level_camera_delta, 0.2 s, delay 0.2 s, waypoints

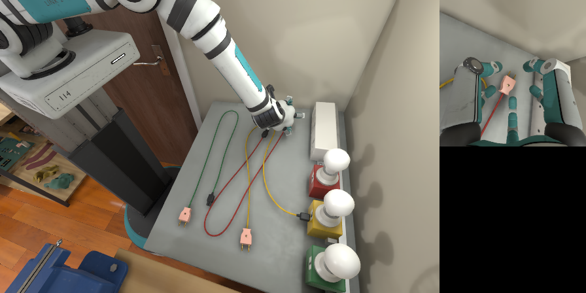R 178 566 570, 40 68 61, 68 22 -70, 70, tips 0 -43 147, 41 -13 147, 25 35 147, -25 35 147, -41 -13 147. Camera 633, -12 78 62, 99 15 0

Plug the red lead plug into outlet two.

R501503501501500500499t500500500i500501500m499500500r500500500l500501500
